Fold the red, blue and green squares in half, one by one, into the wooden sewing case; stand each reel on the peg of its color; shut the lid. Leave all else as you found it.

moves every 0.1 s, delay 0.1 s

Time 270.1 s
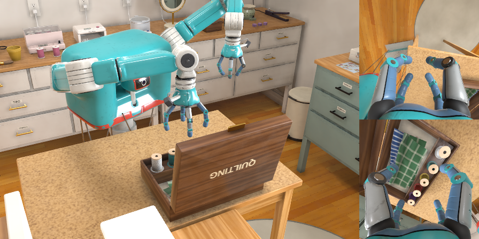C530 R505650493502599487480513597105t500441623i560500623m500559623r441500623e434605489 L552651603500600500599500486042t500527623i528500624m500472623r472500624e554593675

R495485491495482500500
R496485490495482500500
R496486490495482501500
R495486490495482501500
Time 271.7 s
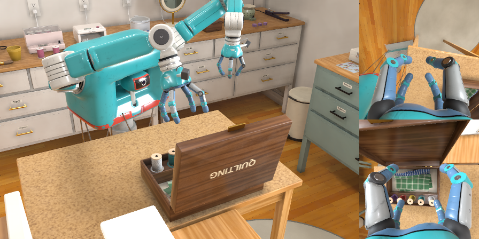C530 R506625466530588464412541525105t500441623i560500623m500559623r441500623e420600486 L552651603500600500599500486042t500527623i528500624m500472623r472500624e554593675

R527486458487499488500
R526494461489500489500
R524504467492500492500
R519512475495500495500
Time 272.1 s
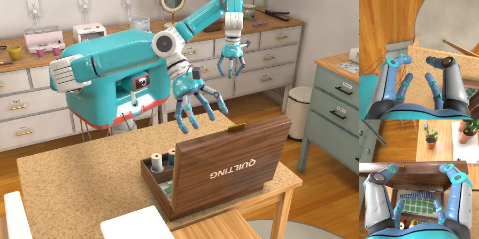C530 R517621449544575451420557516105t500441623i560500623m500559623r441500623e425602486 L552651603500600500599500486042t500527623i528500624m500472623r472500624e554593675

R515516482
R513518485
R512518487
R511518488
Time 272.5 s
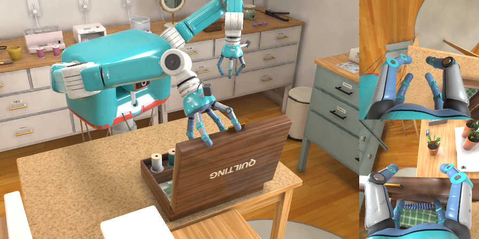C530 R524629440546573449421560514105t500441623i560500623m500559623r441500623e432608487 L552651603500600500599500486042t500527623i528500624m500472623r472500624e554593675

R509515490
R505508494
hold
hold
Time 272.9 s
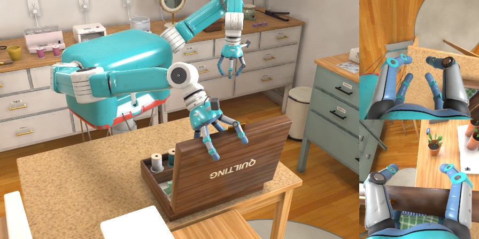C530 R528634437546573449421560514105t500441623i560500623m500559623r441500623e437612488 L552651603500600500599500486042t500527623i528500624m500472623r472500624e554593675

R499498501
hold
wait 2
R499497501
hold
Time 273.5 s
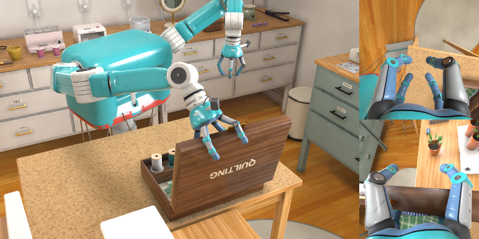C530 R528634437547572449421560514105t500441623i560500623m500559623r441500623e437612488 L552651603500600500599500486042t500527623i528500624m500472623r472500624e554593675

hold
hold
R496497510
R493496520500500501500
R490496525
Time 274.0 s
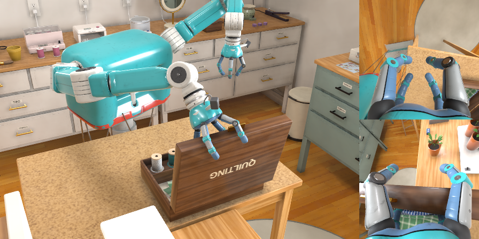C530 R527634438547572449421560514105t500441623i560500623m500559623r441500623e436611488 L552651603500600500599500486042t500527623i528500624m500472623r472500624e554593675

R489496527e483491494
R488498528501500501500e484489496
R487500530501501502500i497500501e486492497
R485502535501501503500i495500501e486494497
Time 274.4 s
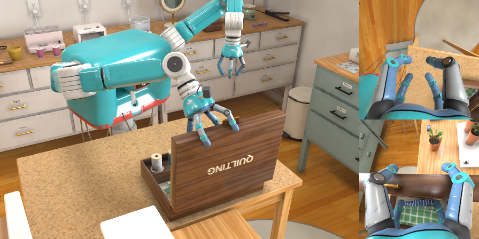C530 R523632449546573449421559513105t500441623i563500622m500559623r441500623e428607485 L552651603500600500599500486042t500527623i528500624m500472623r472500624e554593675

R483502538501501503500i495500501e486492498
R481505539500502502500
R480509540500503502500
R480512539499504502500
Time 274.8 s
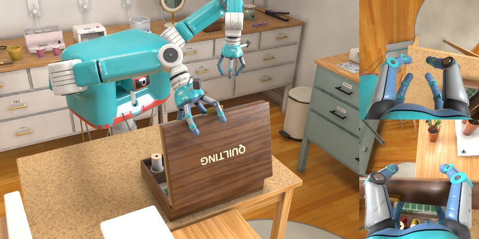C530 R516634465542575448419556515105t500441623i558500623m500559623r441500623e422604484 L552651603500600500599500486042t500527623i528500624m500472623r472500624e554593675

R480513539497504501500i501500500
R479515537495505498500
R478517536494507496500
R481523533493507496500
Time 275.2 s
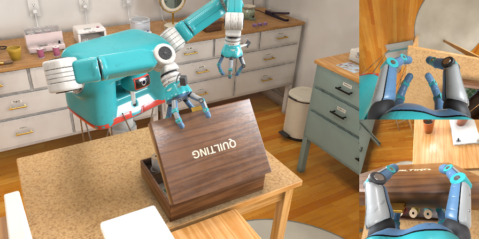C530 R507641481538572442420557518105t500441623i558500623m500559623r441500623e420603484 L552651603500600500599500486042t500527623i528500624m500472623r472500624e554593675

R485528530493505496500e513503503
R487530526494504496500
R488529523494504497500
R489528520495503498500
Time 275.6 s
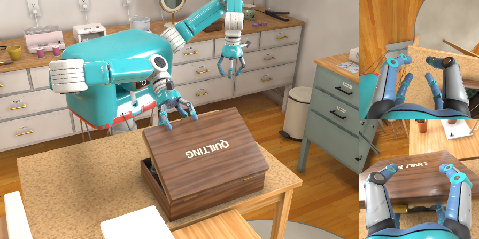C530 R500652493538563432425564517105t500441623i559500623m500559623r441500623e425604485 L552651603500600500599500486042t500527623i528500624m500472623r472500624e554593675

R490527519496502498500
R492524517
R493522514e515506506
R495518510r501500500e512497508
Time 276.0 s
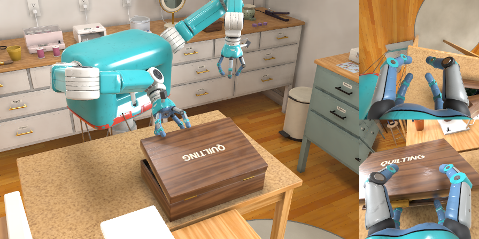C530 R495664501537557427427567516105t500441623i559500623m500559623r440500623e433611487 L552651603500600500599500486042t500527623i528500624m500472623r472500624e554593675

R497514506500501500500e509499505
R498511503e506504502
R499509501
R499506501
